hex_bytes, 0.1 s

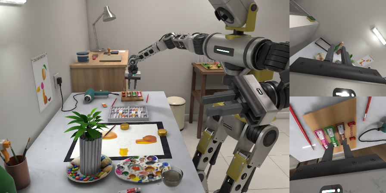R -93 495 1590, -8 98 19, -100 -7 -7, 30. L 140 186 462, -99 10 -13, -16 -47 87, 22. Base. Camera 572, 0 34 94, 100 0 0

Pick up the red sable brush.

82A7027E08506FC838B97800800800800800800CD0800800800
